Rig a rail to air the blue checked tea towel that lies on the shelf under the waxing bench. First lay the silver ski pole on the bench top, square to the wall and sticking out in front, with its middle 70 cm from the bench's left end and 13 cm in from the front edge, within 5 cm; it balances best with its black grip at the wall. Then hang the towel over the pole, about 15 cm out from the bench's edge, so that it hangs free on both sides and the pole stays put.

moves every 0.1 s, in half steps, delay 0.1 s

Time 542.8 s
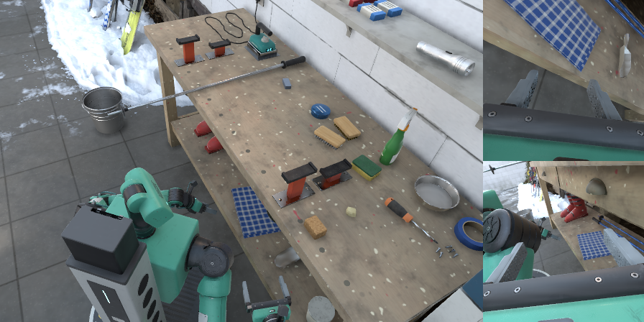C547 R531778379483511598599502517110e490850323 L482874515574565516553459426071e351858507

L500500500
L516506504504506502500
L539514512509512507500
L562520519512518512500
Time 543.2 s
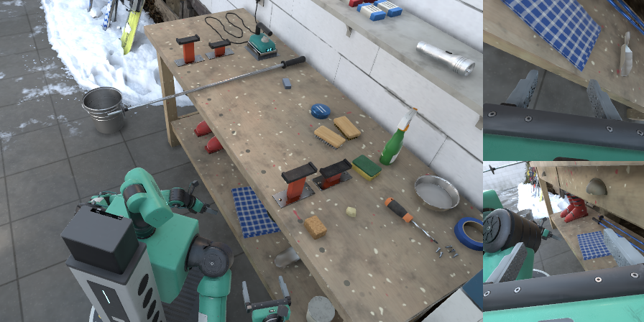C547 R531778379483511598599502517110e490850323 L486876516573566515550462422071e355858509

L579522521514522515500
L589516522516524516500
R499500498 L593508517516524516500
L594502514516524516500
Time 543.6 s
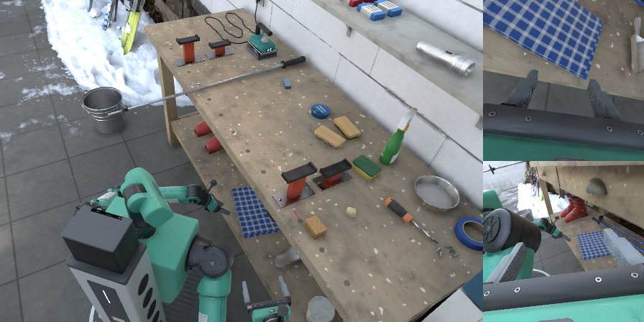C547 R531779379483511598599502517110e490850323 L505880520567573510539476411071e376851517

L595500512516524516500
L595504507516524516500
L595508504516524516500
L585520503515520514500
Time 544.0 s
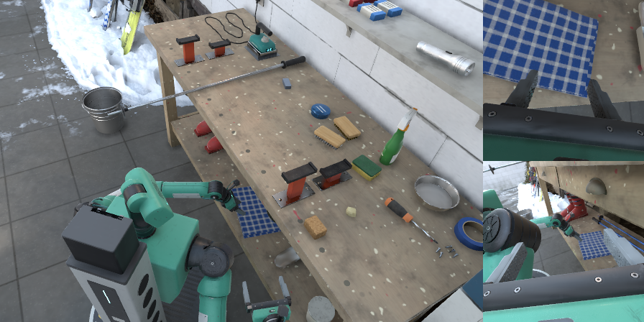C547 R531779379483511598599502517110e490850323 L525881523560580508524491403071e400842519

L573532501514518512500
L554544501510514508500
L539548500505508504500
L526546501
